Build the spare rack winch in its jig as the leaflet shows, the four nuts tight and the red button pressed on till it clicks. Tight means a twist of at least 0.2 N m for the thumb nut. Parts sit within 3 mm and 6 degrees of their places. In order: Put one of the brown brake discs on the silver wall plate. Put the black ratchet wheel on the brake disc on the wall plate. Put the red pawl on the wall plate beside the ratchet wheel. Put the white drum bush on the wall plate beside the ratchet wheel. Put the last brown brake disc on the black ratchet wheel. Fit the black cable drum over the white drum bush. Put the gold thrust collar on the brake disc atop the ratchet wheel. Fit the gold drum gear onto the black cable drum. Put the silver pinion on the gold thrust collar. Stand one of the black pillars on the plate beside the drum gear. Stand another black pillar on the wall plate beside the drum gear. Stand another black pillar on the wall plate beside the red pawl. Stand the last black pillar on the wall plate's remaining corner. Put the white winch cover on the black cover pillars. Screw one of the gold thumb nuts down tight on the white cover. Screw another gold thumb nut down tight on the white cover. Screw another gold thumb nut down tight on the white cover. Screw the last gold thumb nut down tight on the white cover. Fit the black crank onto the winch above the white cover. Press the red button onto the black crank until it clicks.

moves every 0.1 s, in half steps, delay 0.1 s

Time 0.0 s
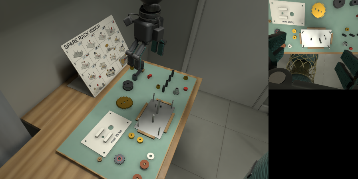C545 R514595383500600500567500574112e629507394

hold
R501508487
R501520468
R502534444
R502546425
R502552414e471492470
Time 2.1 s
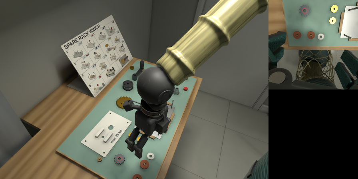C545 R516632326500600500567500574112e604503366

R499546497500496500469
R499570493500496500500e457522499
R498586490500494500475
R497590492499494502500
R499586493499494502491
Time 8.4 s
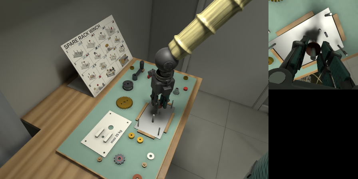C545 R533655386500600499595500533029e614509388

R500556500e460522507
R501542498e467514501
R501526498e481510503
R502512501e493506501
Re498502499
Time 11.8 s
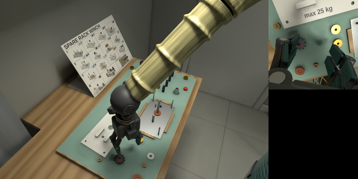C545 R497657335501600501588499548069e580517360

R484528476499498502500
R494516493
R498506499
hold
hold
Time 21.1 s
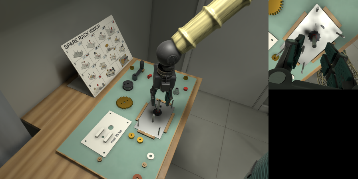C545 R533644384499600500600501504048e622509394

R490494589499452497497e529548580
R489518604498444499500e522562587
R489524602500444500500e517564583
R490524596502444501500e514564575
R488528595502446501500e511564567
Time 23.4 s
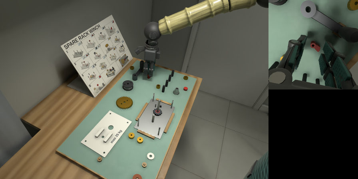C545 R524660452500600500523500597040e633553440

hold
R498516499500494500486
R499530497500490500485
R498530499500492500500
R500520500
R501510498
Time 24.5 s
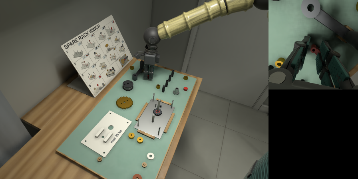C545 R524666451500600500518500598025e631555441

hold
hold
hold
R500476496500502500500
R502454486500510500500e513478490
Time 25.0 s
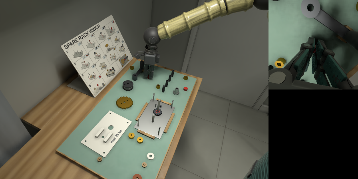C545 R524666451500600500518500598007e631555441

R505448452500534500500e511460479
R507454423500556500500e503440462
R509456408500566500500e496430453
R509458402500570500500e492426447
R512462401498570499500e489426439
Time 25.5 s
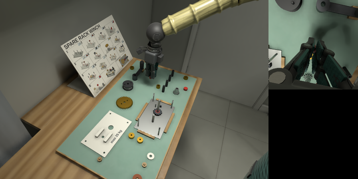C545 R526653434499600501559500581007e633542433

R512462401498572499500e488426432
R509460402498572499500e487428427
R509460402498572499500e486426420
R509462402498572499500e487428414
R509470406498568499500e485436413
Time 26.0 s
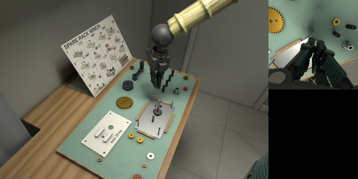C545 R530642407500600500597500524007e630521413

R507508438498544499500e475466446
R503548473498520499500e464498483
R500570496e461516505
R498566499e463520510
R499552497e469516506
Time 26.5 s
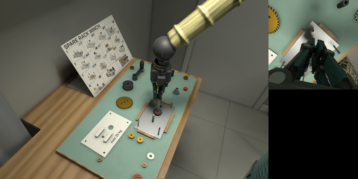C545 R531651396501600499600499496006e622514401

R501538498e475510502
R500522500e488506502
Re497502501
hold
hold
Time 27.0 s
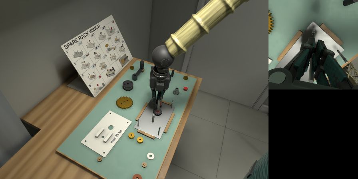C545 R531658395500600500600500497006e616517402

hold
R500504500
R501508498
R501510498
R500510500
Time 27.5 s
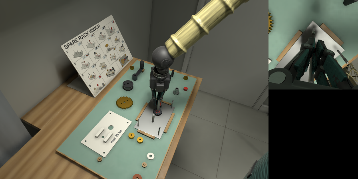C545 R531659395500600500600500497006e616517402

R500510500
R500510500
R500510500
R501510498
R501510498
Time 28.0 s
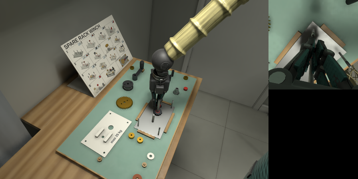C545 R531662395500600500600500497006e614518402

R500508500
R500508500500500500500
R500508500e497506507
R500506500
hold
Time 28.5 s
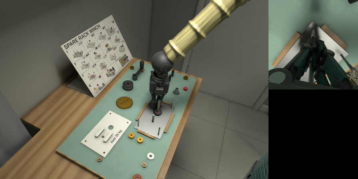C545 R531664395500600500600500496006e612519403

hold
hold
R501500498500500500512
hold
hold
hold
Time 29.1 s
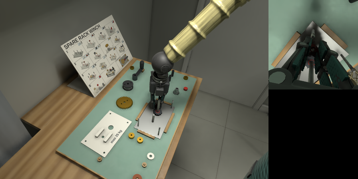C545 R531665395500600499600500496018e612519403

hold
hold
R500474500
R500446500
R501418498e551472491
R500406494500502500507e557470487
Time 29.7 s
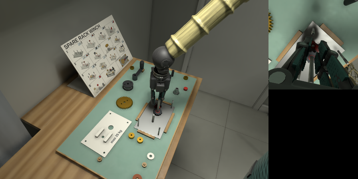C545 R531657395500600500600500497019e616517402

R496416472500506500500e540468471
R491440444501512498514e511468455
R486472416501518498500e479468441
R485500398500522500508e458472430
R482514393500524500500e450478424
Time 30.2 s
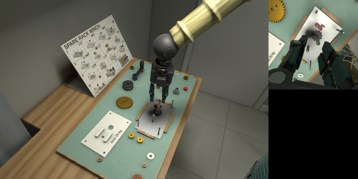C545 R529641381500600500599500486039e622508392

R484520393498524499505
R484524393497522501500
R484528395499522502504
R484534395500524500500e440498420
R484542400498522499500
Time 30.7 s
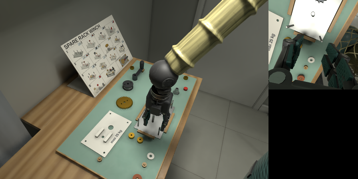C545 R525647352500600501593500464053e608503368

R485552411497518501500
R488558425497516501500
R493554449497512501500
R497542477499506502500
R499522493
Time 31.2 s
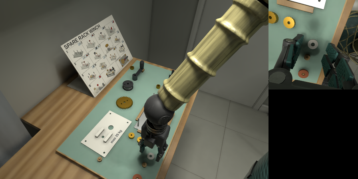C545 R523660333501600500587500450053e592506349

hold
hold
hold
hold
hold
R499516502500500500485
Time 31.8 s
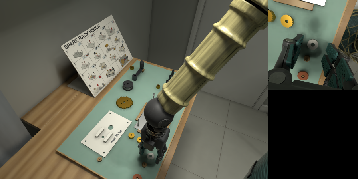C545 R522663332500600500587500450054e589507348

R500530504e477516508
R498528504e480514507
R499520502
R501510498
R501502498
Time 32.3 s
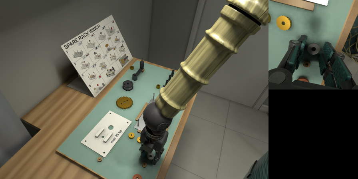C545 R522669333500600500586500450038e585510348

hold
R500500500500500500478
R500500500
hold
hold
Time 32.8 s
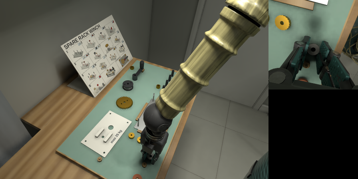C545 R522669332500600500586500450024e585510348

hold
R500498500500500500492
hold
hold
hold
R500478500
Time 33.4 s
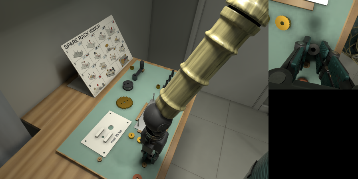C545 R522669333500600500586500450023e585510348

R500454504
R504436526500496500500
R506430552500492500500e563474557
R507436575498488499500
R511448587499484497500
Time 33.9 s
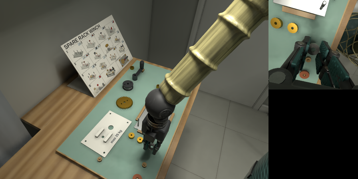C545 R523656338499600500588501453023e596505355

R511458592501484498500
R512464594503484499500e554502568
R511470596502482501500e550508571
R512482594502484501500e542510565
R508514564503488499500
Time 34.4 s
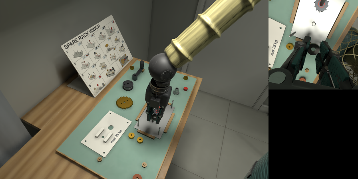C545 R526644364500600499594500467023e612504376

R502544531
R498552510
R499540502
R503522499
hold
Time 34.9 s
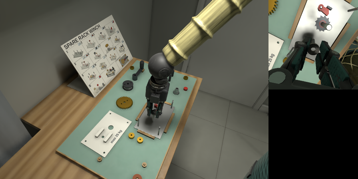C545 R526652373500600500596500472023e608508382

hold
hold
R500502500
R498504499
R498508499
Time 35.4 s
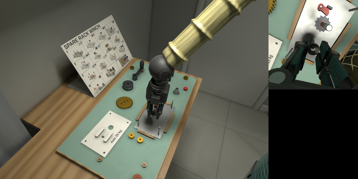C545 R527654373500600500596500472023e607508382

R500508500
R500508500
R500508500e499508513
R498506499e499508513
Re500502504
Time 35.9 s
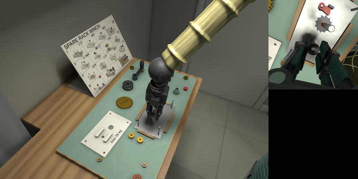C545 R526656373500600501596500472023e606510383

hold
hold
R500518500
R500536500498498499500
R500544500
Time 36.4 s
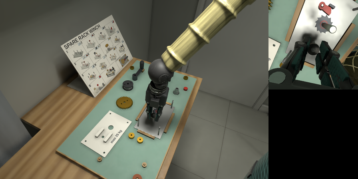C545 R526659373500600500596500472023e605510383

R500540500
R501530498501500503500
R501518498
R500508500
hold
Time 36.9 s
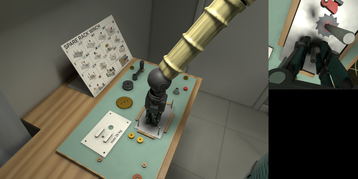C545 R526668373500600500596500473023e598514383

hold
R501498498500500500510
hold
R500500500
hold
hold
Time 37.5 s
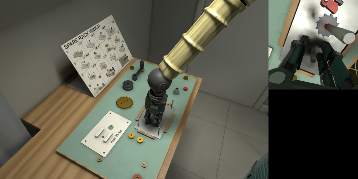C545 R526668373500600500596500473033e598514383

hold
R501478498
R501452498
R502428501e553474503
R500412500e563472505
R499406497e564470499
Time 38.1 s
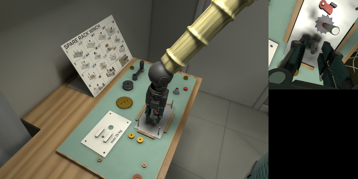C545 R527658373500600500596500473033e605510383

R497412488501498498505e552474494
R487460453501494498500
R476510423498490499508
R472530408498488499500
R473528404500488500504e443508456
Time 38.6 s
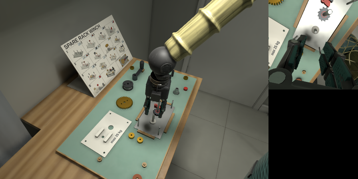C545 R525642366500600500597500476041e611505378

R476526403500488500500e444510457
R473526404498488499504e445512455
R471526405498488499500e446512453
R473526406499488502504e448514454
R475526405499488502500e449516452
